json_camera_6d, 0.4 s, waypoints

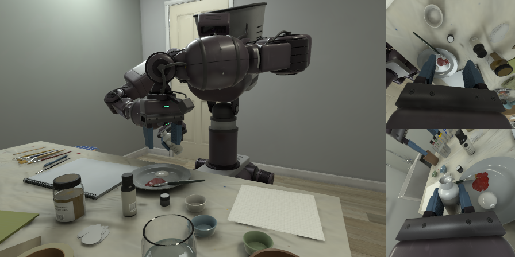R -74 44 767, 3 46 -88, -80 54 25, 33. L -75 30 571, 1 98 20, -89 10 -45, 58. Camera 318, -1 -98 -20
{"right": {"position": [-0.074, 0.044, 0.767], "rotation": [-0.596, -0.701, -0.391, -0.802, 0.540, 0.254], "gripper": 0.033}, "left": {"position": [-0.075, 0.030, 0.571], "rotation": [0.464, 0.173, -0.869, -0.886, 0.096, -0.454], "gripper": 0.058}}

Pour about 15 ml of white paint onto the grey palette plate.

{"right": {"position": [-0.059, 0.023, 0.743], "rotation": [-0.118, -0.936, -0.331, -0.969, 0.181, -0.168], "gripper": 0.025}, "left": {"position": [-0.075, 0.030, 0.571], "rotation": [0.465, 0.173, -0.868, -0.885, 0.097, -0.454], "gripper": 0.058}}
